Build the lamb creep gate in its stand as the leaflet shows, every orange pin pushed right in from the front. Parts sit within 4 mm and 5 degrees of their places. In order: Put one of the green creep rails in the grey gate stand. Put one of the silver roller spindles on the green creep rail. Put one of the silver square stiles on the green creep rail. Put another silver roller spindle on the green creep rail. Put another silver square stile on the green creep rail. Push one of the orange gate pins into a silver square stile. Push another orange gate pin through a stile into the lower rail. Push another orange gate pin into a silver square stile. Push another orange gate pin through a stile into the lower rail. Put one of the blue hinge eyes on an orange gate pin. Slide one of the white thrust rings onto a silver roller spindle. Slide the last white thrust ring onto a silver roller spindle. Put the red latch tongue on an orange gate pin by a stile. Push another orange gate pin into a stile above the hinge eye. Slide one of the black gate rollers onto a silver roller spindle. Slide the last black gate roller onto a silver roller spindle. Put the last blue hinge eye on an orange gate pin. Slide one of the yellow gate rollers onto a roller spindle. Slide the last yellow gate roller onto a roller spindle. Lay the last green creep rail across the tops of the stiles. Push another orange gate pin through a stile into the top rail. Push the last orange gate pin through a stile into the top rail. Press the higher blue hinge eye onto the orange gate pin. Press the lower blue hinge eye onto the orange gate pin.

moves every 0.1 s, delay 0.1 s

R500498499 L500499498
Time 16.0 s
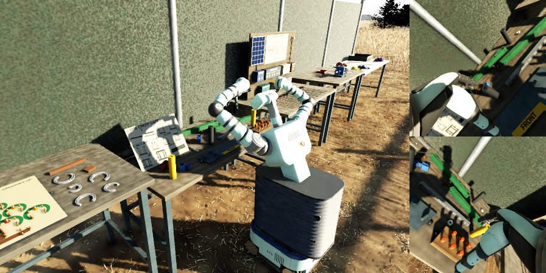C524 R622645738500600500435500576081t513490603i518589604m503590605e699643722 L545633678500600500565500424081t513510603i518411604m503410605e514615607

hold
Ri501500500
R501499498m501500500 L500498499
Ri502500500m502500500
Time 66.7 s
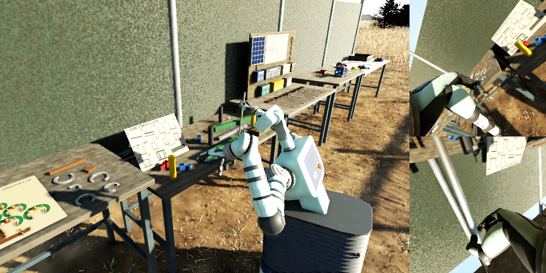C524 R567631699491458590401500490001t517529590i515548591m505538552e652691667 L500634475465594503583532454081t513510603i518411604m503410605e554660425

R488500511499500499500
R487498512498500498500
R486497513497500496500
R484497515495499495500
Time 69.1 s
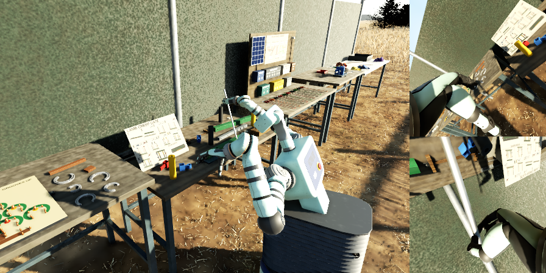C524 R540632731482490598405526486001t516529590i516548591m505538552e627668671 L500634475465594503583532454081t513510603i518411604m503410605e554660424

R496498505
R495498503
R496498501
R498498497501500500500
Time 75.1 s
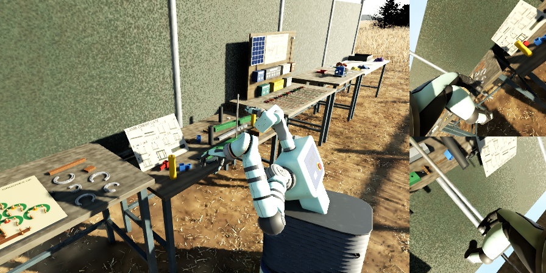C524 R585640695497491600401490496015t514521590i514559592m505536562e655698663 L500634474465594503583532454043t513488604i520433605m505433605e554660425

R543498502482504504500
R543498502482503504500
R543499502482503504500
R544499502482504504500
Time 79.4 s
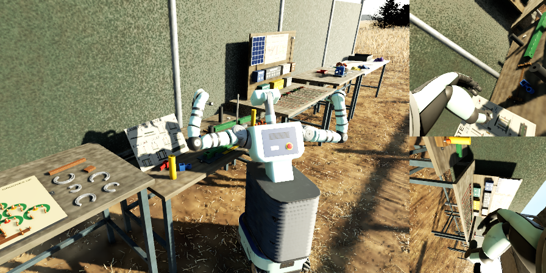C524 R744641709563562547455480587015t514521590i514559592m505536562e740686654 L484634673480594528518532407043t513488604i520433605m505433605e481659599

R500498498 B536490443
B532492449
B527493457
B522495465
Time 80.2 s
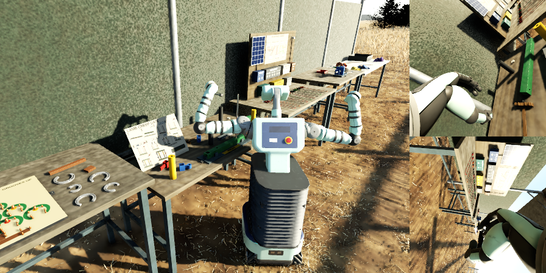C524 R769641698571562532476480595015t514521590i514559592m505536562e753686645 L508633720487594532497532405043t513488604i520433605m505433605e489660648

hold
hold
hold
hold
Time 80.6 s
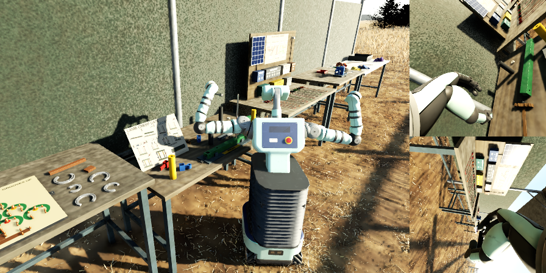C524 R769641697572562532476480595015t514521590i514559592m505536562e753686645 L508633719487594532497532405043t513488604i520433605m505433605e489659648

hold
hold
L489502502498497500500
L476506506495493500500
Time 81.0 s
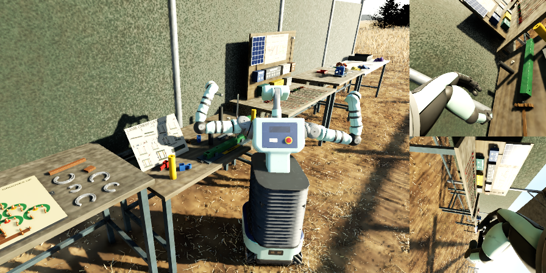C524 R769641697571562532476480595015t514521590i514559592m505536562e753686645 L506634720486594531499531405043t513488604i520433605m505433605e489659648

L464508510492489499500e499495505
L454510514490486500500e499491509
L449510515489485501500e499488511
L448510515489485502500e499487514
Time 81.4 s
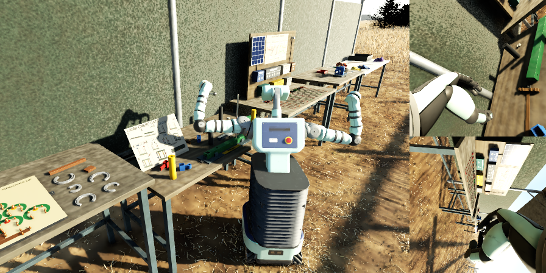C524 R769641698571562532476480595015t514521590i514559592m505536562e753686645 L487639726483598513517516403043t513488604i520433605m505433605e488656651

L449510514490485503500e499487516
L449511514490485504500e499489519
L449512513490486504500e499489522
L449515511490487505500e500490522
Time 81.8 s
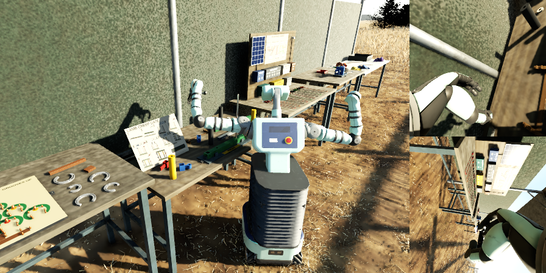C524 R769641698571562532476480595015t514521590i514559592m505536562e753686645 L464645732478597493538502407043t513488604i520433605m505433605e488650659

L450518509491487506500e501492519
L451521507491488507500
L453524505492489507500
L456529502493490508500
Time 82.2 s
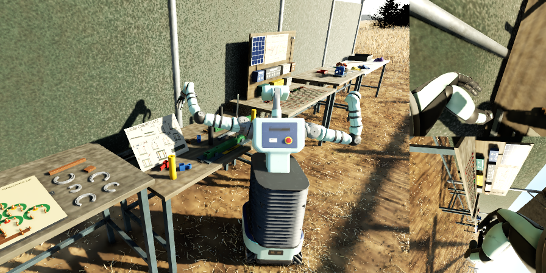C524 R769641698571562532476480595015t514521590i514559592m505536562e753686645 L442655736474593475554493416043t513488604i520433605m505433605e489647667

L458533499494491508500
L460535497495492508500
L463538495496493508500
L465540494497494508500
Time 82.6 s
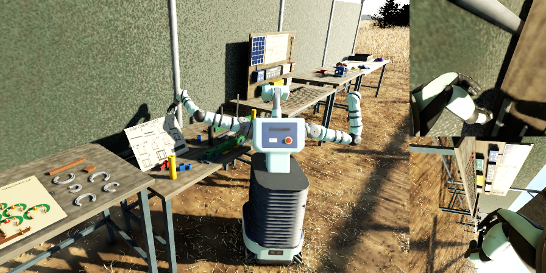C524 R769641698571562532476480595015t514521590i514559592m505536562e753686645 L424671735468587463566492425043t513488604i520433605m505433605e489646671

L468541493497495507500
L470543491498495507500
L472544490499495507500
L474543489499495507500
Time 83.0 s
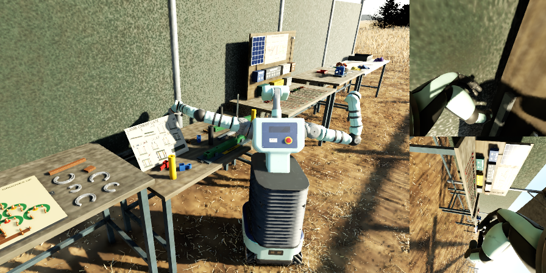C524 R769641698571562532476480595015t514521590i514559592m505536562e753686645 L410690731462582456572496431043t513488604i520433605m505433605e490647677

L480535490499497505500
L486524493500498503500
L493512496501499502500
hold
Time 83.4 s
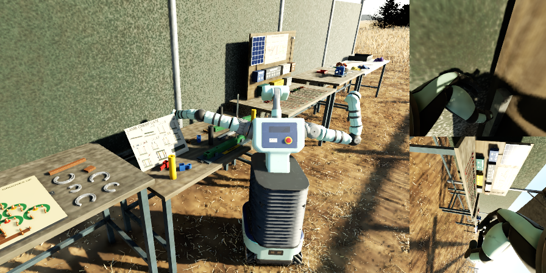C524 R769641698571562532476480595015t514521590i514559592m505536562e753686645 L403702728460579454575500434043t513488604i520433605m505433605e491650683

hold
hold
hold
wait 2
L502498499
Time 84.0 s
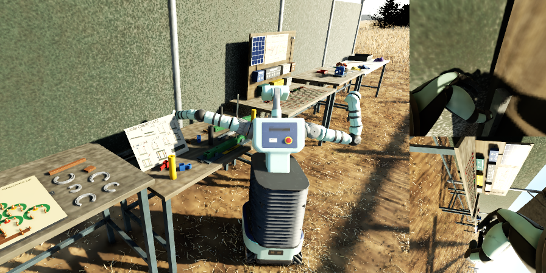C524 R769641698571562532476480595015t514521590i514559592m505536562e753686645 L403702728459579454575500434043t513488604i520433605m505433605e491650683

hold
hold
hold
L498509498499500500500
L496520497
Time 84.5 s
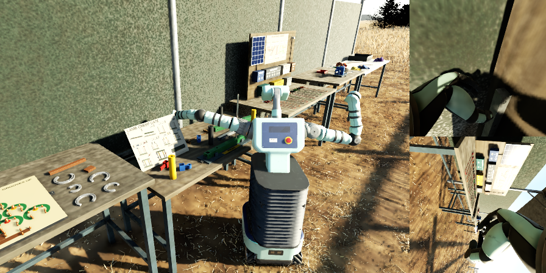C524 R769641697571562532476480595015t514521590i514559592m505536562e753686645 L403703728459579454575500434043t513488604i520433605m505433605e491651684

L497522497
L498519497
L499514496
L500509497
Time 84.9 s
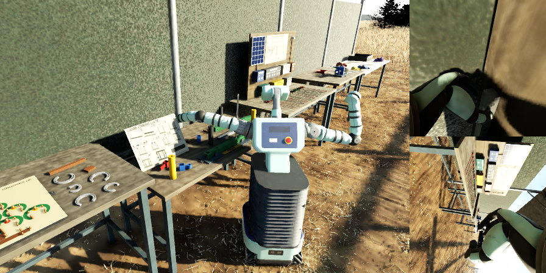C524 R769641698571562532476480595015t514521590i514559592m505536562e753686645 L402713727459579453575500434043t513488604i520433605m505433605e491654688

hold
hold
hold
Lt500495500i500505500m500504500
hold
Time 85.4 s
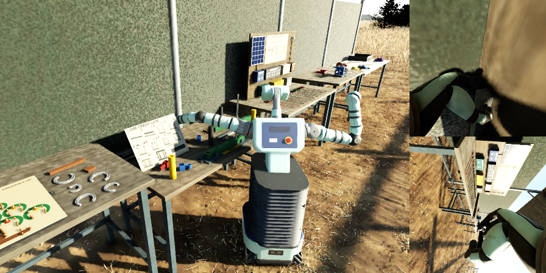C524 R769641698571562532476480595015t514521590i514559592m505536562e753686645 L402715727459579454575500434042t513488604i520433605m505434605e491655688

Lt500495500i500505500m500504500
Lt500496500i500505500m500504500
Lt500496500i500504500m500504500
Lt500496500i500504500m500504500
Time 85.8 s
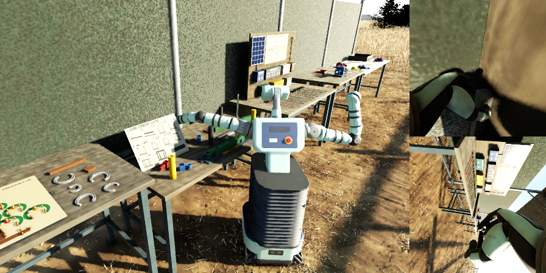C524 R769641698571562532476480595015t514521590i514559592m505536562e753686645 L402715727459579454575500434030t513482604i520440605m505439605e491655688

Lt500496500i500504500m500504500
Lt500496500i500504500m500504500
Lt500496500i500504500m500504500
Lt499500500i501500500m500499500
